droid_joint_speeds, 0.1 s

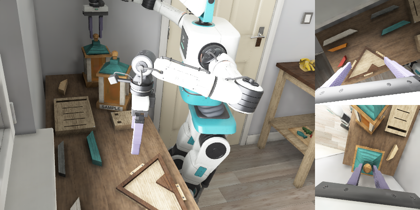R joints 111 39 -104 50 -77 99 -101, 583 -384 283, 0 0 -100, 93 37 0, 40. L joints 49 97 -36 108 98 -98 15, 346 499 235, 6 0 -100, 2 -100 0, 128. Torso joints 377. Base. Camera 357 1299 816, -8 -87 -49, -100 5 8

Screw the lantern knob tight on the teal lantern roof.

[0.00, 0.00, 0.00, 0.01, 0.00, 0.00, -0.03, 0.68, 0.00, 0.00, 0.00, 0.00, 0.00, 0.00, 0.00, 0.00, 0.000, 0.000, 0.000, 0.00]
